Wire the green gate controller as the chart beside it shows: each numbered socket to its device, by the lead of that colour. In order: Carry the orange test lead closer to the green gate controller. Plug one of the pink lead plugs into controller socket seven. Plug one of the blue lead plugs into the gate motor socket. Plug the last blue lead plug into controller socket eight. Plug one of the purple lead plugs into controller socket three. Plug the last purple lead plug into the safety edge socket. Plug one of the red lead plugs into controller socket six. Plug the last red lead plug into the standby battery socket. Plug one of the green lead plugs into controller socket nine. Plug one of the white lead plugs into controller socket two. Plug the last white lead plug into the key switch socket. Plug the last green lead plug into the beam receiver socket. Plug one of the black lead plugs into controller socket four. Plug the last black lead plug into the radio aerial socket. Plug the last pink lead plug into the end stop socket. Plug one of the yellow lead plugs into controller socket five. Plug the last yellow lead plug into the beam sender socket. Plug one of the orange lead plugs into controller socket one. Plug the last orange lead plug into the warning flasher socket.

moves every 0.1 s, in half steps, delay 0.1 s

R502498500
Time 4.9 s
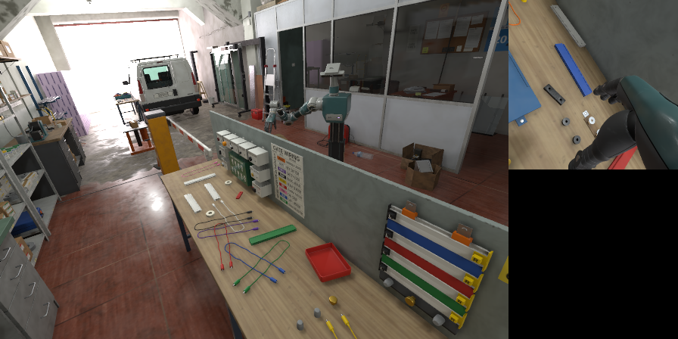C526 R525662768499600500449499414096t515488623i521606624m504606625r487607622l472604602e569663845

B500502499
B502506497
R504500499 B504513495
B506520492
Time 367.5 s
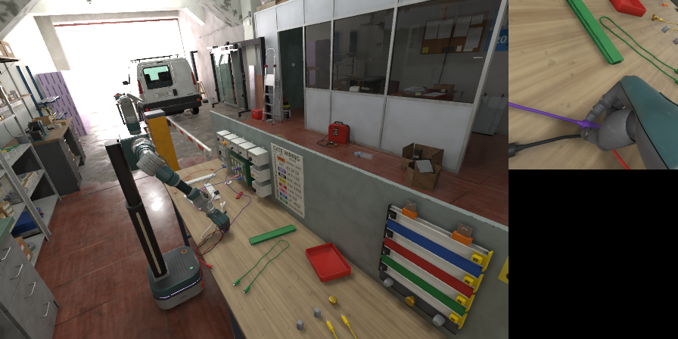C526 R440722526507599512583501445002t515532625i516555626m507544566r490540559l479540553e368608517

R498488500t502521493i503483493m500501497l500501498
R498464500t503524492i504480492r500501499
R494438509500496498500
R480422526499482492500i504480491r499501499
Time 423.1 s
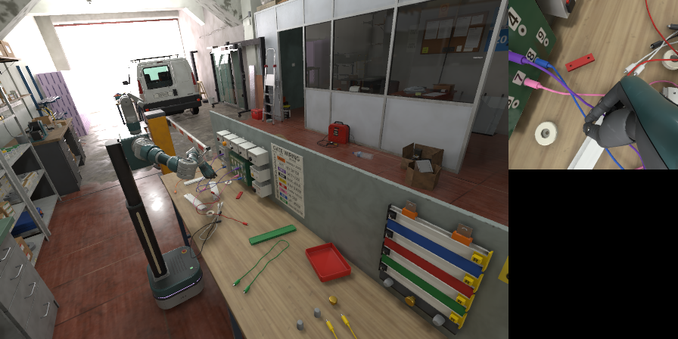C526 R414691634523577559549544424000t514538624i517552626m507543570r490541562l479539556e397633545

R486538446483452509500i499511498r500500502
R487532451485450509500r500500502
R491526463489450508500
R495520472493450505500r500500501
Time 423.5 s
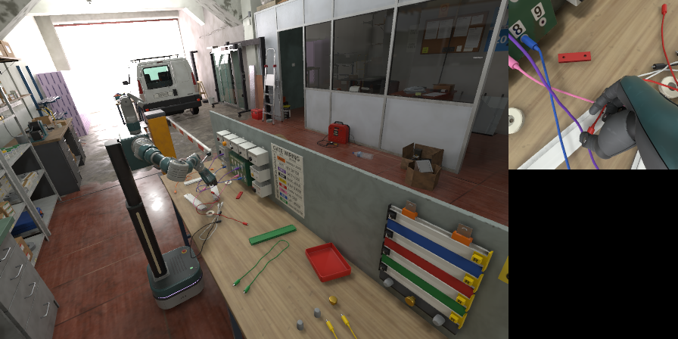C526 R411699622499585553569539439016t514525624i515569625m507543574r490540565l479539559e389629534

R498514480494448503500
R502508487496448503500
R503502495500450500500
R504500499505450495500
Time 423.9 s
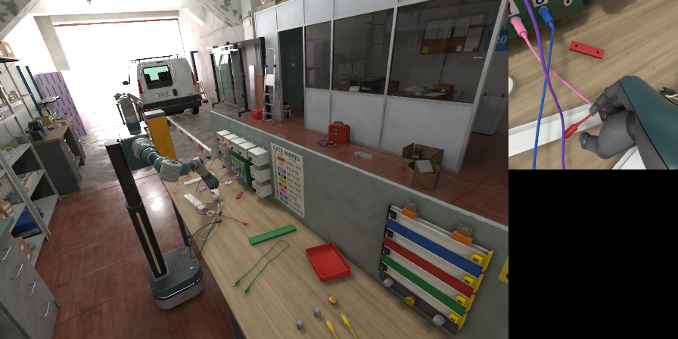C526 R410703617478586545585540466017t514524624i515569625m507543574r490540566l479539559e383625527

R504498501509450492500
R507500503510450490500
R507500505516452485500
R505502503519454482500
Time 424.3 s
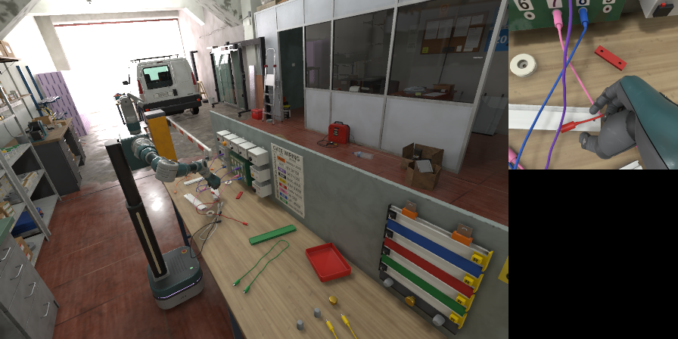C526 R411703617466585539593537501017t514524624i515569625m507543574r490540566l479539559e380623524

R502506500523460480500t501501500
R501510496525464479500
R499510494523472482500
R499508494520478484500
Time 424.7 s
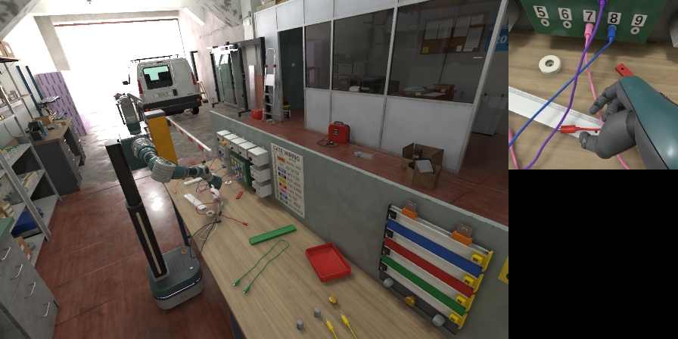C526 R412704617465584542592522533016t515525624i515569625m507543574r490540566l479539559e376622522

R497508496516484487500
R498506498512488490500
R498504498509492492500
R496502501505494495500
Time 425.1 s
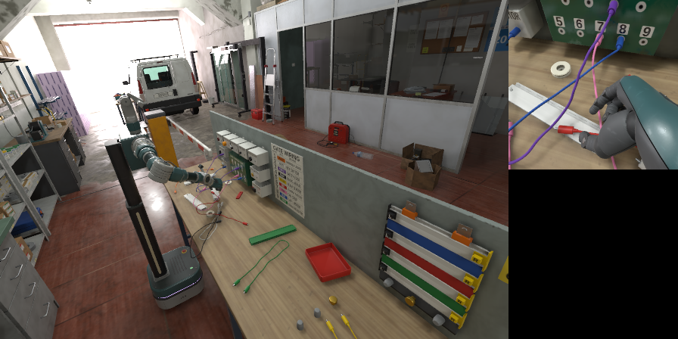C526 R413706616467582548588508547016t515525624i515569625m507543574r490540566l479539559e375622521

R496502501503496495500
hold
R494500503502498498500
R495500505
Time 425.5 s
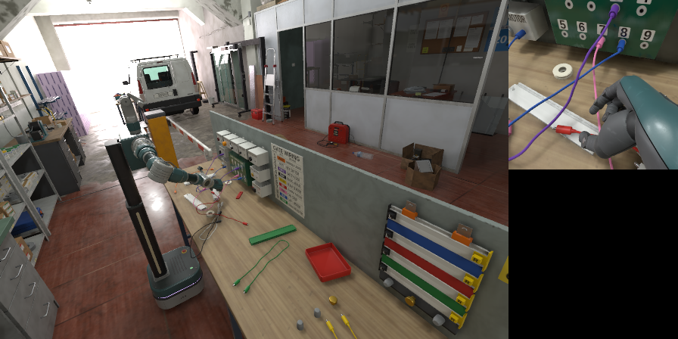C526 R413707616468581549587504550016t515525624i515569625m507543574r490540566l479539559e374622520

hold
hold
hold
hold
R493496505
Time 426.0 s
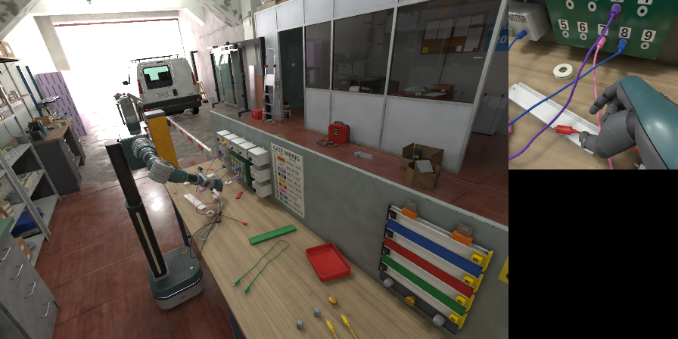C526 R413707616468581549586503550016t515525624i515569625m507543574r490540566l479539559e375622520

hold
hold
hold
R495498505
hold
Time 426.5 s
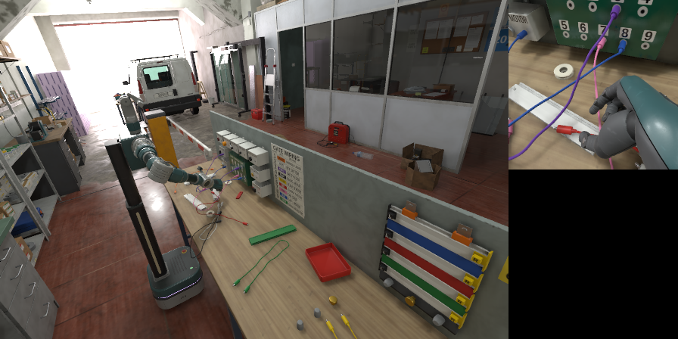C526 R413707616468581549586504550016t515525624i515569625m507543574r490540566l479539559e374622520

hold
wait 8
Re498502498
Re498504498
Re498502498
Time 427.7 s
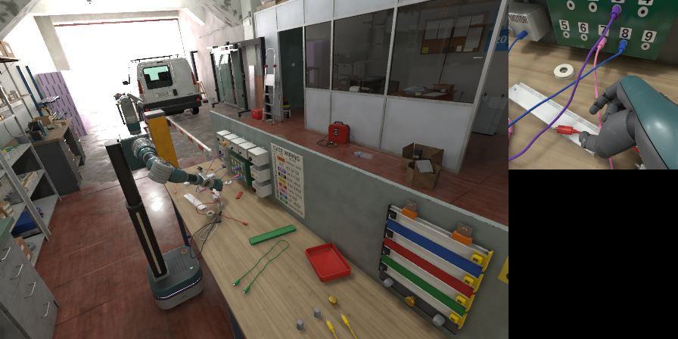C526 R413707616468581549586503550016t515525624i515569625m507543574r490540566l479539559e374622520

R494498503500502500500e500500500
Re500498500
Re500500500
hold
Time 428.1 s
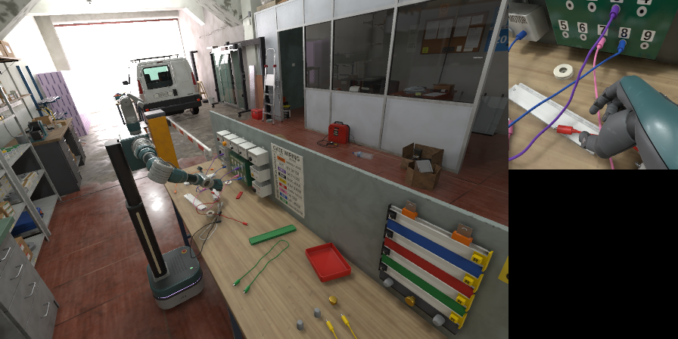C526 R413707616468581550587504550016t515525624i515569625m507543574r490540566l479539559e374622520

Re500500500
Re500500500
Re500500500
Re500500500
Re500500500
Re435594477
R493502507502498498500t500503500i500497500e422616475
R487514506503496495500r500500499e410632473
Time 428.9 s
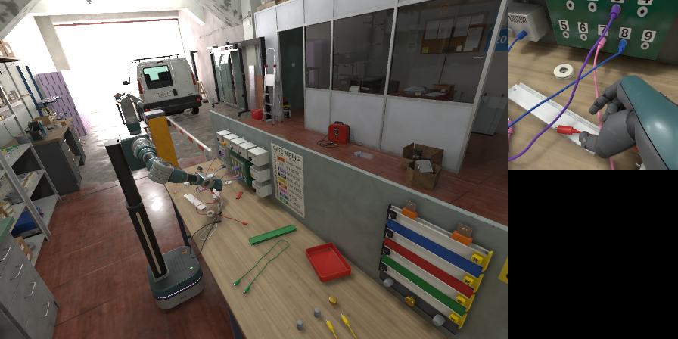C526 R413706617468581549586503551016t515525624i515569625m507543574r490540566l479539559e374623520

R484528501506496489500t500499500i499500500r500501500e393648472
R479548496509492482500t499500500i500499500e382664478
R475554494510494478500t500505499i501494499m500500499r500500499l500500499e401632483
R478554490509498480500t500499500i500499500m499500500r500499500l500499500e443570488
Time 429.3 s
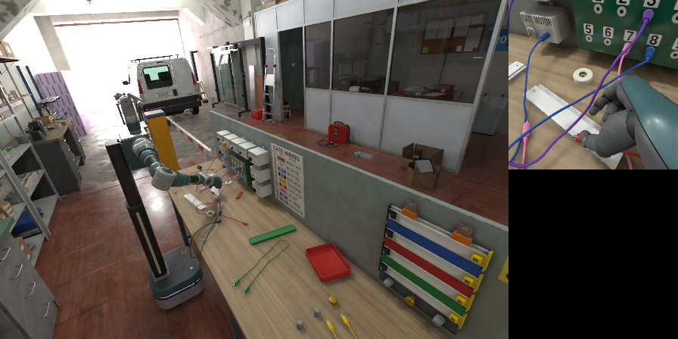C526 R409708627464580548580500560014t515526624i515568625m507543574r490540566l479539559e373635522

R486546478503502485500t500503499i500496499r500500499e493498495
R498522486499504492500t500498501i499502501m500500501r500500501l500500501e525464502
Rt500502500i500498500
R496500503t501506499i501494498m500500498r500500498l500501498
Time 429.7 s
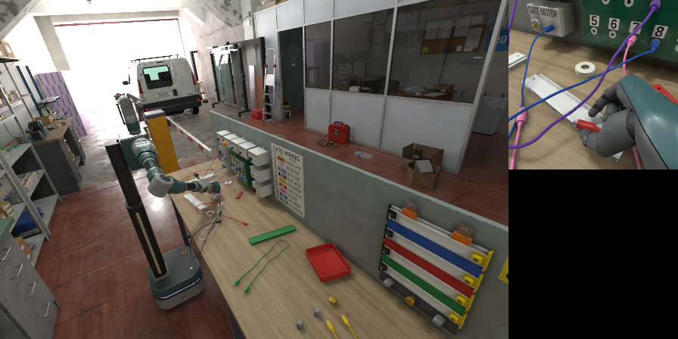C526 R407716624471581550579490561010t515528624i515564625m506543574r490540566l479539559e370640521

Rt500500501i500501500m500501500r499500500l501500500
Rm500500501
Rt499496501r500500501l500500501
Rt500499500
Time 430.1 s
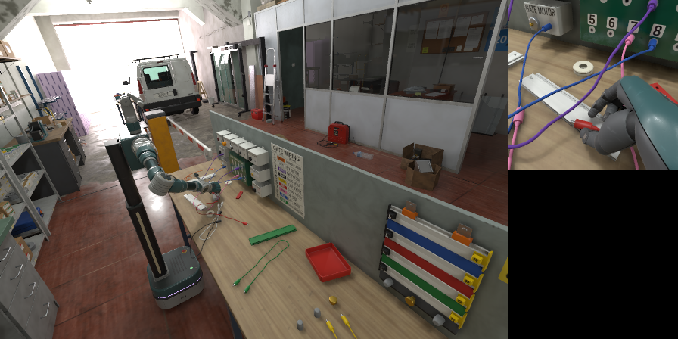C526 R407716624472582550579491560010t515529625i516564625m506544574r490540566l479539559e370639521

hold
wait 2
R494500503
R494502503
hold
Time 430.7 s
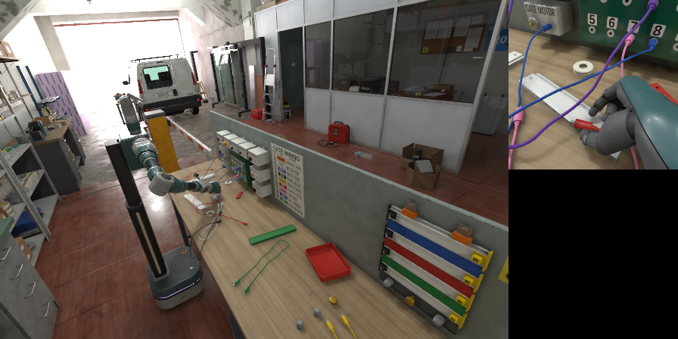C526 R407716624472582550579491560011t515528625i515566625m506543575r490540566l478539560e370639521

R497502505
R497502505
hold
R496500503t500503500i500498500
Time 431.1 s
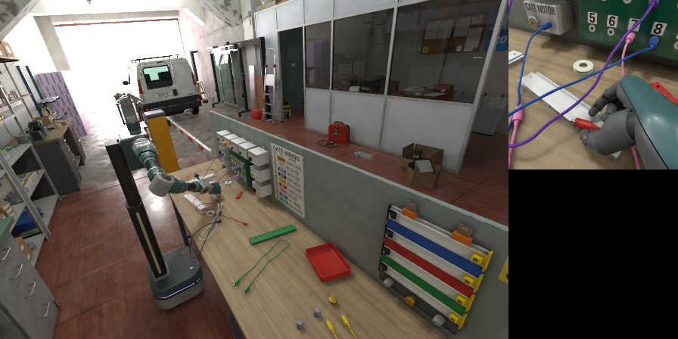C526 R407717624471582550579491560011t515528625i515566625m506543575r490540566l478539560e370640521

Rt500506500i500495500
R495500505i500495500
Rt500505500i500494500
Rt500505500i501494500
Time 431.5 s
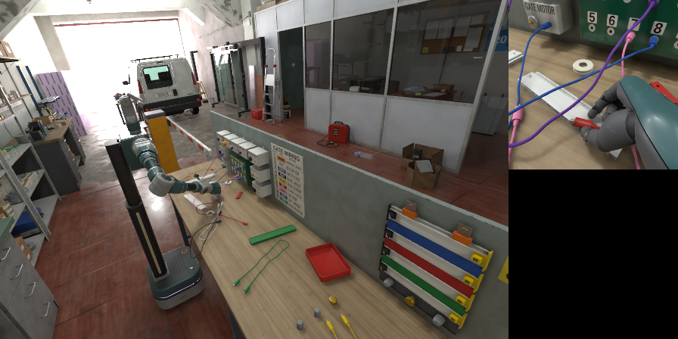C526 R407717624472582550579491560004t515533625i515561626m506543575r490540566l478539560e370640521

Rt500505500i501494500
Rt500505500i501494500
Rt500502500
R496500503t500505498i501495498m500500499
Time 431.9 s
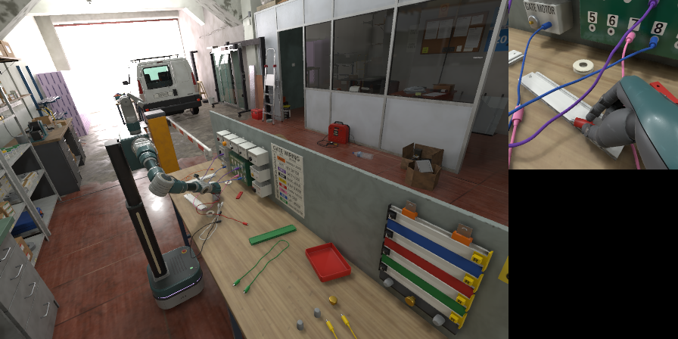C526 R407717624472582550579491560000t515537625i516556626m506543575r490540566l478539560e370640521

Rt500508497i501493497m500500497r500500497l501500497
hold
Rt500508498i501492498m500500497r500500497
R495502505i501493498m500500497r500500497l500500498
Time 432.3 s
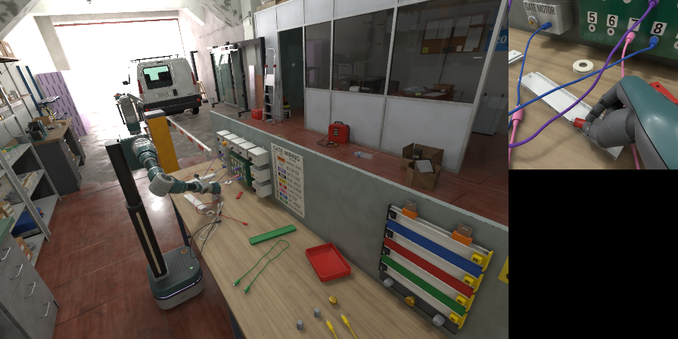C526 R407717624472582550579490560000t516540624i517553625m506543572r490540563l479539557e370640521

Rt500508498i501492498m500500497l500500498
Rt500509497i501491497m500500497r500500497l500500498
Rt500510496i501490496m500500497l500501498
Rt500512496i502489496m500500497r500501497l501501498
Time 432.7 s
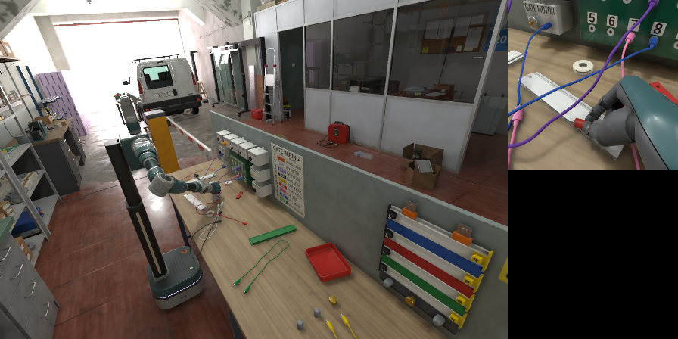C526 R407717624472582551579490560000t516541624i516552626m506543568r490540560l479539555e370640521

R497498505t500511496m500500497r500500498l500500498
Rt500507497i501493497m500500499r500501500l501500500
R494496503t500496499i500504499m500500505r500500503l500500503
R494496501502506502500t499487500i498513500m500499507r500500504l500499504
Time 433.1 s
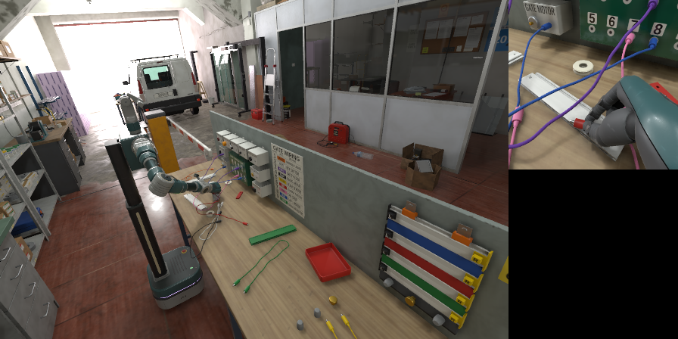C526 R407717624472582550579490560000t516541624i517552625m506543565r490540559l479540553e370640521

R494494501504514501500t499486501i498514501m500500504r500500507l500499502e484506493
R494496503502512500500i499511501m500500502l500500502
R492500503502506500500m500500502r500500502l500500502
Rm500500502r500500501
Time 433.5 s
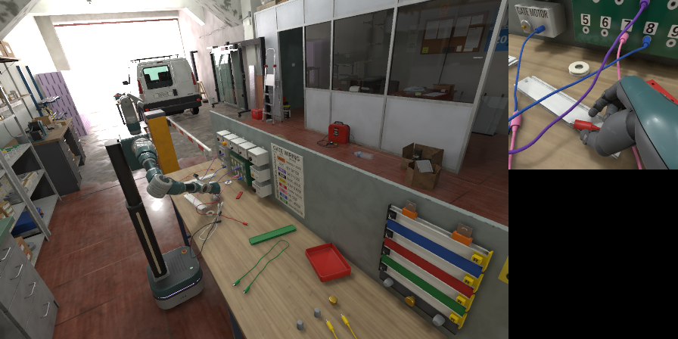C526 R407716624475581553583490555012t515527624i515566626m507543572r491540566l479539557e367641520

Rm500500502l500500502
R496500503
hold
Rt500501500
R492504503498500500500
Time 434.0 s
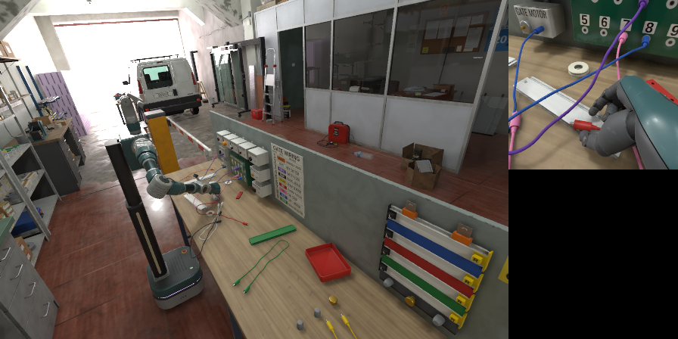C526 R407717624475580554583490554013t515526625i515567626m507543574r491540566l478539559e367642520

R491512504498500498500
R492512503
R494504503
hold
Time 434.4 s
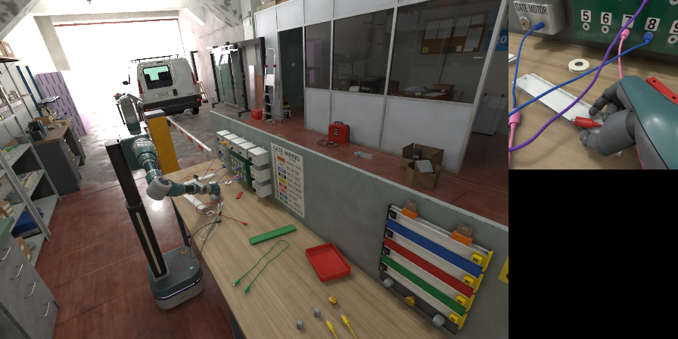C526 R407719624475581553583490554012t515527625i515567626m507543574r491540566l478539559e366644520

hold
hold
hold
R496498501
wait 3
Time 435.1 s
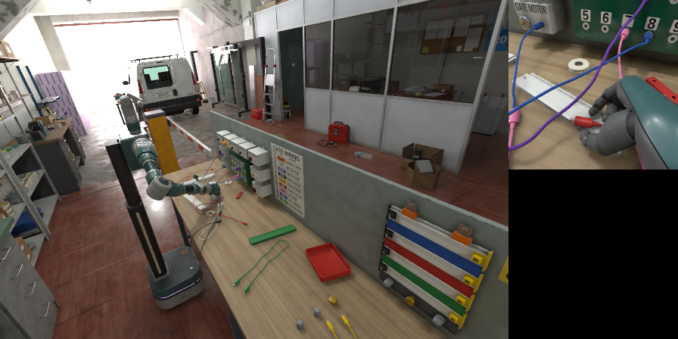C526 R407719624475581553583490554012t515527625i515567626m507543574r491540566l478539559e366644520

hold
R496500503
R496502503
hold
R496500503
R494502501
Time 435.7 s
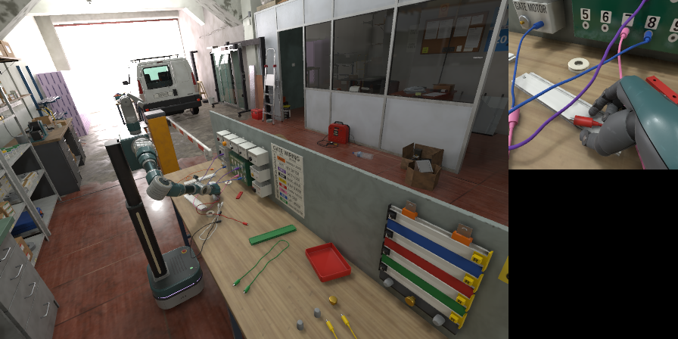C526 R407719624475581553583490554012t515527625i515567626m507543574r491540566l478539559e366644520

R494502501
R494502503
R496502503t500504500i500495500
Rt500506500i500494500
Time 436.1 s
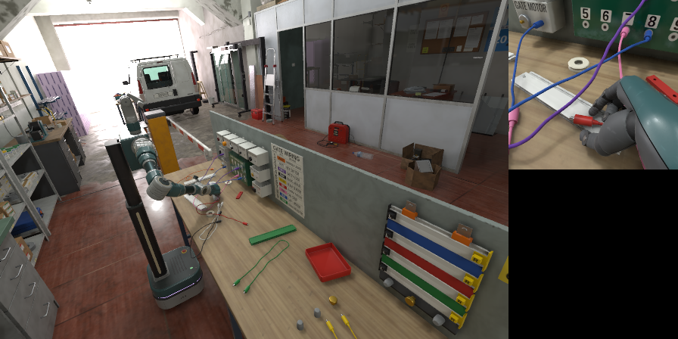C526 R407720624475581553583490554012t515527625i515567626m507543574r491540566l478539559e366645521

Ri500494500
Rt500505500i500493500
Rt500505500i501492500
Rt500505500i501491499
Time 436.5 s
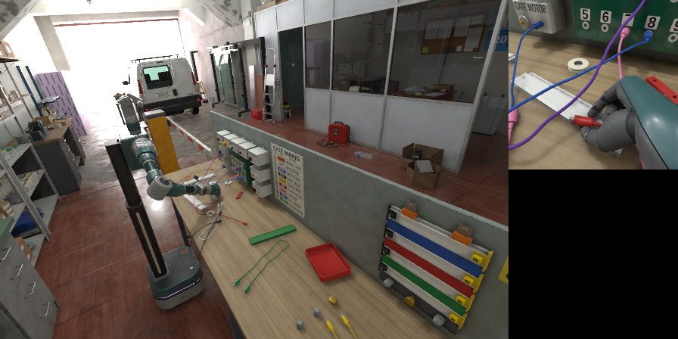C526 R407720624476581554583489554005t515533625i516562626m507543574r491540566l478539559e366645521

Rt500503499i501493498
R492502501t500507497i501490496m500501499r499500498l501500499
Rt501511496i502486495m500500497r500500497l501500497
Rt501513496i502486495r500500497
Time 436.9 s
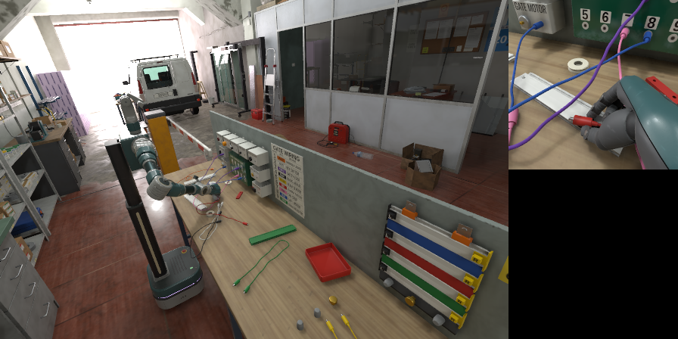C526 R407720624476581554583489554002t515534625i516560627m507543574r490540566l479539559e366644521

Rm500500497r500500497
Rt501512496m500500497r500500497l500500498
Rm500500497r500500497l500500498
hold
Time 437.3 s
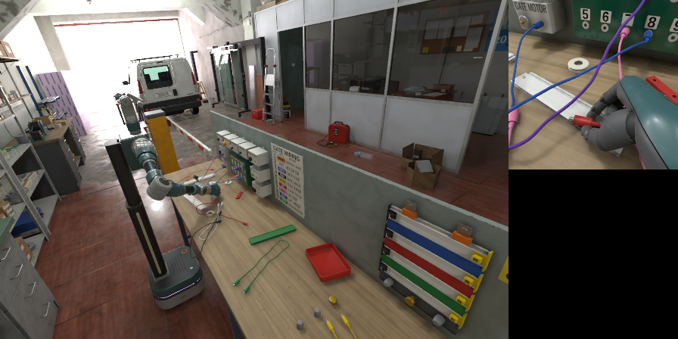C526 R407720624475581554583489554002t516534624i516559626m507544570r490540562l479540556e366645521

Rm500500497r500500497l500501498
R498492498t501516495i503483494m500500497l500501498
R502472489t502521492i504478491m500500497r500501498l500501498
R505446485498502502500t501517494i503482493m500500497r500501498l500501498
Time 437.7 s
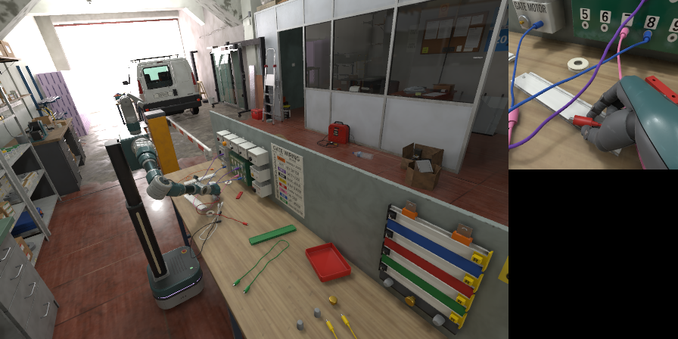C526 R407719623475581553583490554001t515534624i516559626m507544566r490540558l479541553e367644520

R504422489496502511500t501511497i501488496
R502412498492504522500t501510497i499489496m500501498r499501499l500501499
R497426509488506535500
R491448520485508543500t502513496i502487496m500501499r499502499
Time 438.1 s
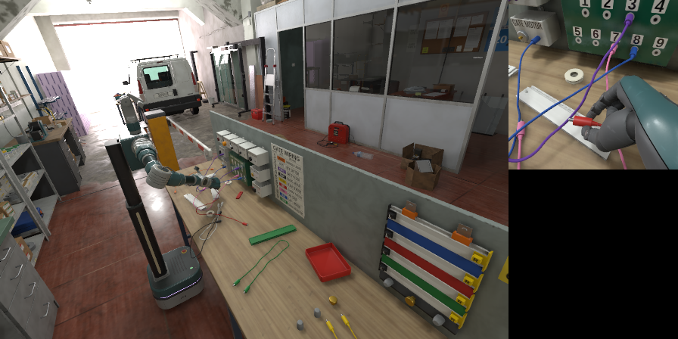C526 R409703620468580551585501552002t515534624i516559626m507544563r490541557l478542551e371627519

R488458524484512548500t502515495i502485495
R490460524482516546500t502513496i502487496
R488462524481518544500t502515495i502485494
R488464524479522542500t502517494i503482493
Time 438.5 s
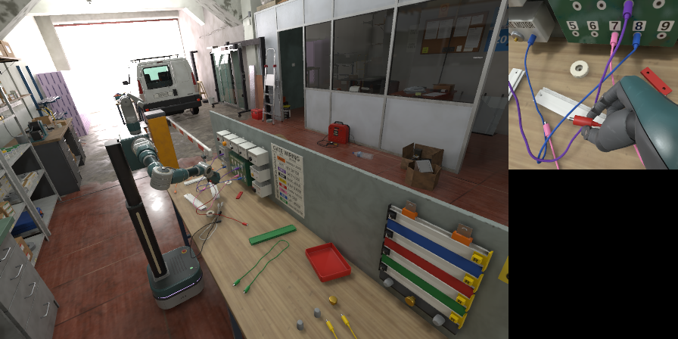C526 R406694625447572546584535542002t515534624i516559626m507545563r490543556l478542551e373631520

R490466524476526539500t502519493i503480492
R490470526476528535500t503522492i504479492
R490472526475532531500i504479491
R490476524473536529500
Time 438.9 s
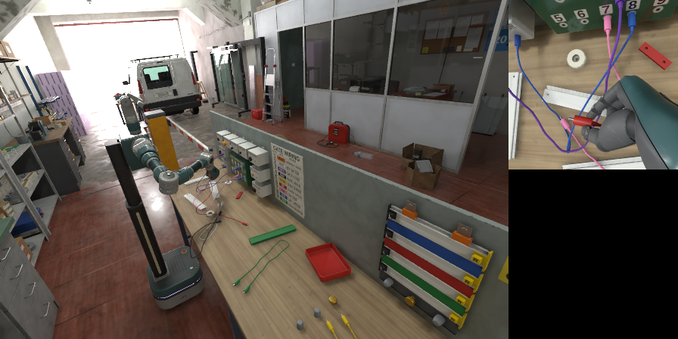C526 R404687630438563547576562518002t515535624i518558626m507545563r490543556l478542551e377641527

R490480524472538523500i501478490
R494482523473540519500
R496486523474542515500t503520492i501479491
R498492521475544510500t504519493i501480492
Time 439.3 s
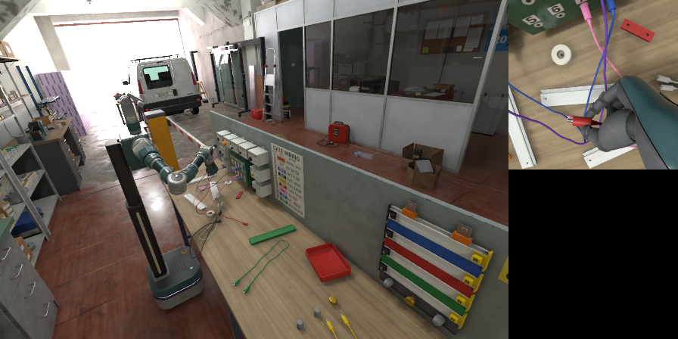C526 R404683635442563552566574484001t515535624i518558626m507545563r490543556l478542551e384648536

R502498520476546502500t503516495i501483494
R505502517479548496500t503510497i502490497
R507506517484548489500t502510497
R509510515487548482500
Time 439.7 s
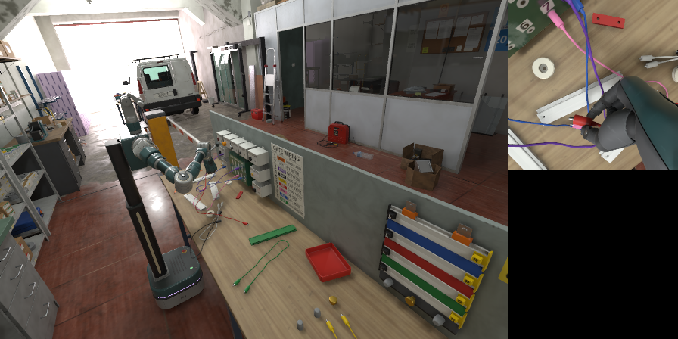C526 R405683639461571558554569452002t516534624i516559626m507545562r490543556l478542551e389652545

R510514510490544475500
R512516508492542469500
R513518506495538462500
R513520506497534460500e501514516
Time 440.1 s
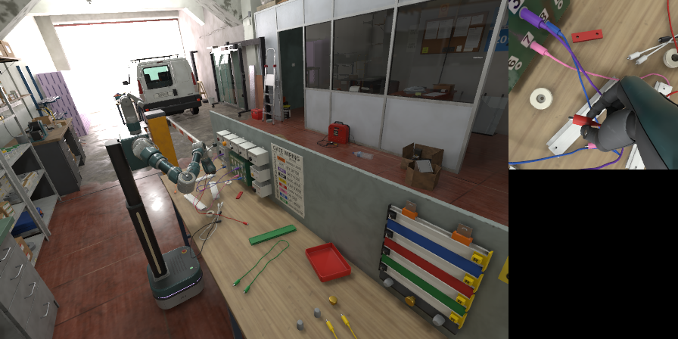C526 R410687641494579561548556432002t516534624i516559626m507545562r490543556l478542551e391656551

R515522505499530458500e509500515
R520528511499526460500e516492520
R534544518499520472500e518492523
R545552524499512484500e510502525
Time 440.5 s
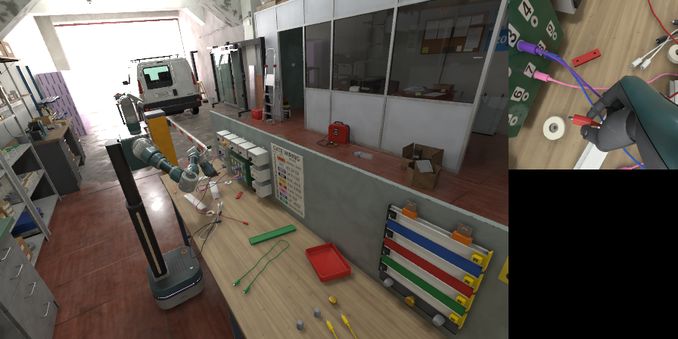C526 R415692642529577557546541422002t516534624i516559626m507545562r490543556l478542551e392657555

R541546523499504492500t501511497i501489496e504510520
R525532516t501513496i501486495e500508510
R509516506t501514495i502486495
Rt500511497i502487496
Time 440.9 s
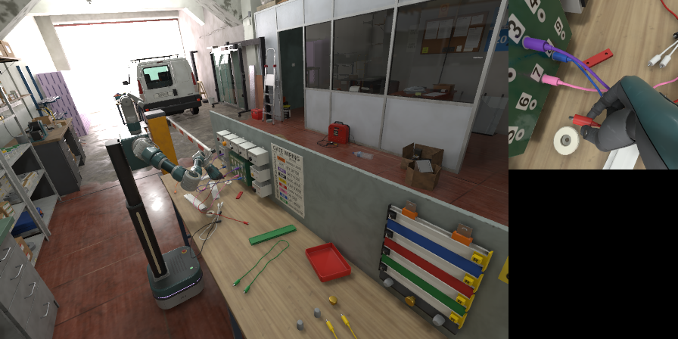C526 R424701646535575556546538420002t516534624i516559626m507545562r490543556l478542551e394659560

Rt500510497i502488496
hold
hold
hold
R500498500
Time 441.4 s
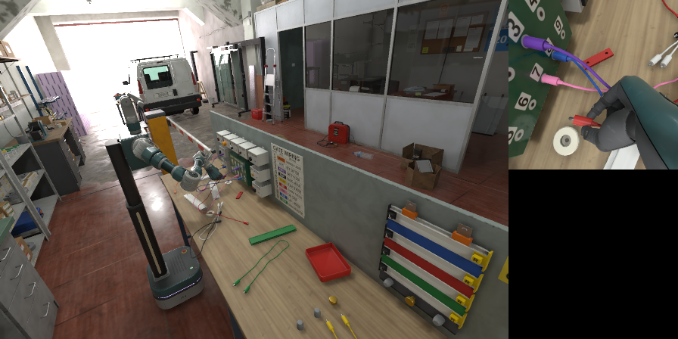C526 R424701646535575556546539420002t516534624i516559626m507545562r490543556l478542551e394659560

hold
hold
hold
R512498510500506502500
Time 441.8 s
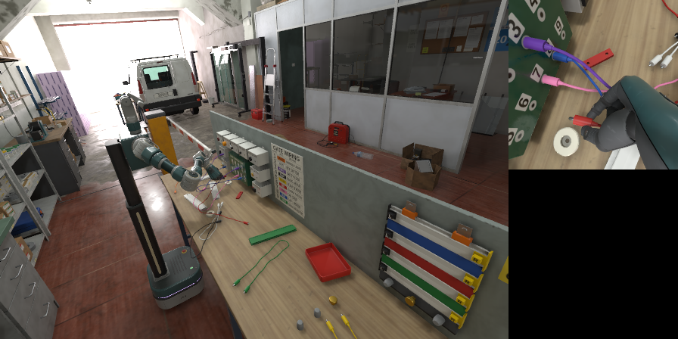C526 R424701646535575556546539420002t516534624i516559626m507545562r490543556l478542551e394659559

R530498521499510504500t500511497i502487496
R546500532497512507500e527488546
R555498535495514507500e530482552
R548496530t501512497e522486543
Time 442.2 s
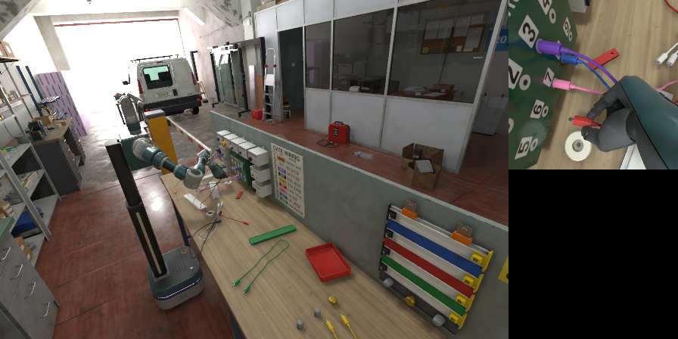C526 R431702651536577553539539416003t515534625i516558626m507545562r490543556l478542551e396658565

R534498520498504502500
R516498509
hold
hold
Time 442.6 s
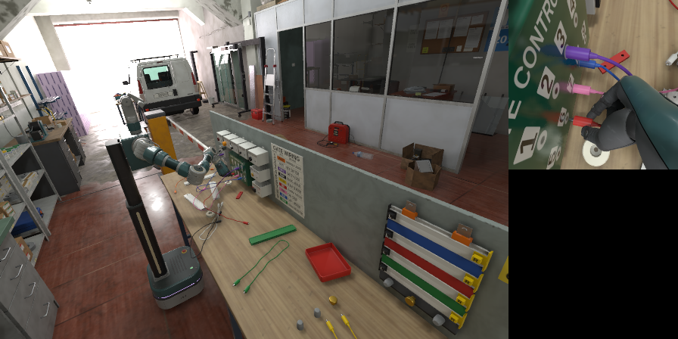C526 R438701654536579551535539415003t515534625i516558626m507545562r490543556l478542551e400656572

hold
R498500502500504500500
R500502502498506500500e505492507
R500500502t501511497i502488496e507490505
Rt501510497e504492501
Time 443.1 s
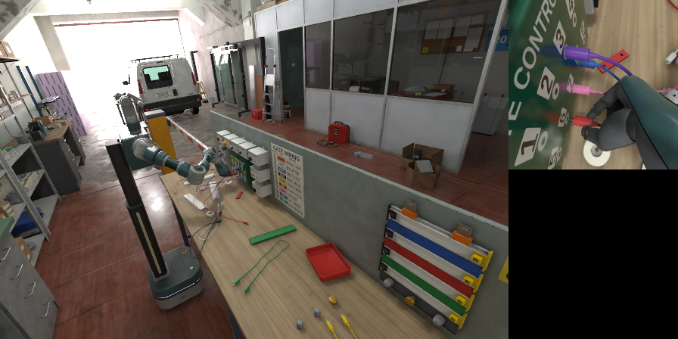C526 R438702654537579549533538414003t515534625i516558626m507545562r490543556l478542551e400656573

R500498502i502489496
R503498504e506488501
hold
R500498502
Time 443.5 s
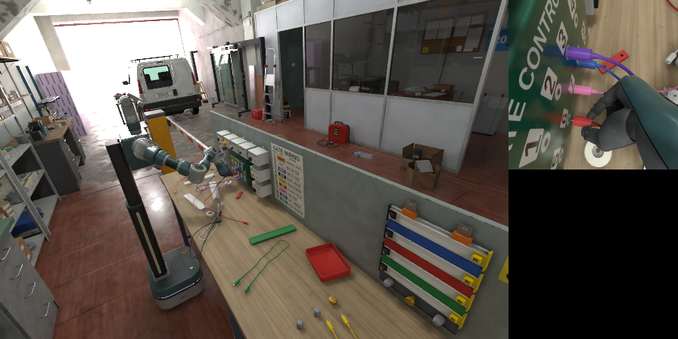C526 R439702655537579549533538414003t515533625i516558626m507545562r490543556l478542551e401654574

R500500502t502511497
Rt502510497
R501498504t502512496i502487496
Rt502514496i502486496
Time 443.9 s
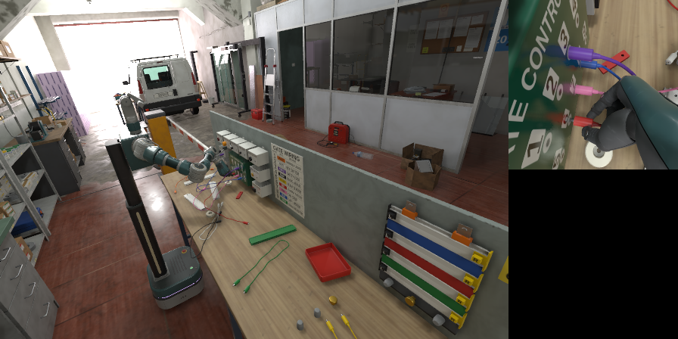C526 R439702655537579549533538414003t514534625i516558626m507545562r490543556l478542551e401654574

Rt503515495i503484494
Rt503516495i503481493
Rt504518494i504480492
R500498502i504480492
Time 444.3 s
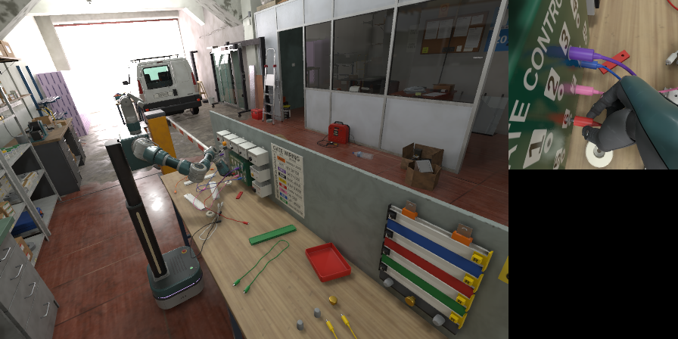C526 R439701655537579549533538414002t514534624i516558626m507545562r490543556l478542551e401654574

R500500502502500500500
R501500504508502499500i500479491
R499500506514502500500
R499500506516502499500
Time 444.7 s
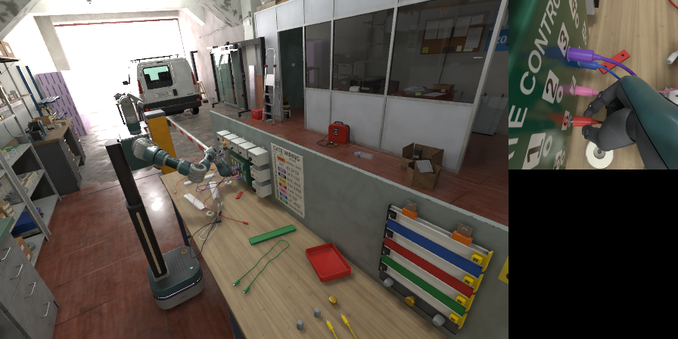C526 R440702654537578550532540414001t514535624i521558626m507545562r490543556l478542551e401654573

R501500506516502499500t505518493
hold
R501498506506500499500t503518494
hold
